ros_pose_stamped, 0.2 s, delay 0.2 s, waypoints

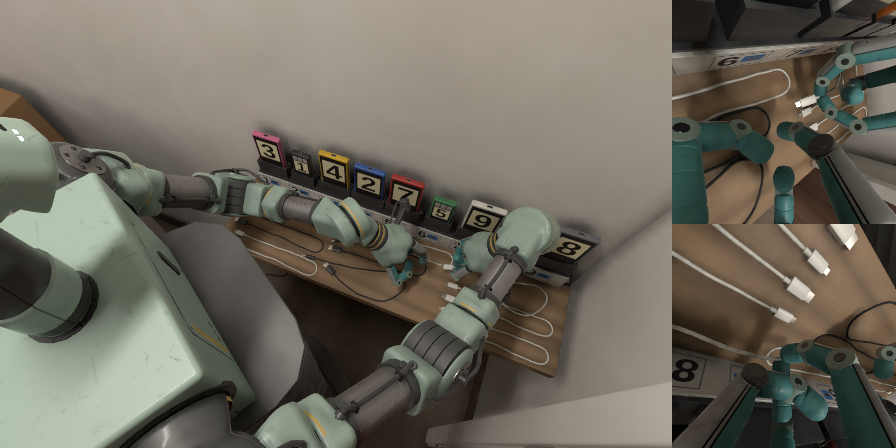R 572 -113 848, -19 27 -95, -55 77 33, 12, tips 0 27 99, 7 0 140, -8 1 141. L 515 -51 858, 53 -43 -73, 56 -47 68, 9, tips 0 0 147, 16 -9 109, -17 -10 108. Base. Camera 180 -252 1705, 25 41 -88, 80 -59 -5
right_pose: {position: {x: 0.5721, y: -0.1131, z: 0.8476}, orientation: {x: 0.300, y: -0.940, z: -0.158, w: 0.049}}
right_gripper: {position: 0.0122}
right_thumb: {thumb_x: 0.0000, thumb_y: 0.0275, thumb_z: 0.0991}
right_index: {index_x: 0.0070, index_y: 0.0005, index_z: 0.1401}
right_middle: {middle_x: -0.0078, middle_y: 0.0012, middle_z: 0.1405}
left_pose: {position: {x: 0.5150, y: -0.0510, z: 0.8580}, orientation: {x: 0.844, y: 0.393, z: 0.158, w: 0.330}}
left_gripper: {position: 0.0095}
left_thumb: {thumb_x: 0.0000, thumb_y: 0.0001, thumb_z: 0.1471}
left_index: {index_x: 0.0164, index_y: -0.0094, index_z: 0.1085}
left_middle: {middle_x: -0.0166, middle_y: -0.0096, middle_z: 0.1081}
base: {forward: 0.0000, left: 0.0000, turn_left: 0.000}

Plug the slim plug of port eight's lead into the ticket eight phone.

right_pose: {position: {x: 0.5831, y: -0.0940, z: 0.8588}, orientation: {x: 0.431, y: -0.899, z: -0.078, w: 0.011}}
right_gripper: {position: 0.0000}
right_thumb: {thumb_x: 0.0000, thumb_y: 0.0272, thumb_z: 0.0995}
right_index: {index_x: -0.0020, index_y: 0.0002, index_z: 0.1352}
right_middle: {middle_x: 0.0013, middle_y: 0.0009, middle_z: 0.1356}
left_pose: {position: {x: 0.5150, y: -0.0510, z: 0.8581}, orientation: {x: 0.843, y: 0.393, z: 0.158, w: 0.330}}
left_gripper: {position: 0.0096}
left_index: {index_x: 0.0161, index_y: -0.0092, index_z: 0.1094}
left_middle: {middle_x: -0.0166, middle_y: -0.0096, middle_z: 0.1089}
base: {forward: 0.0003, left: 0.0001, turn_left: 0.001}
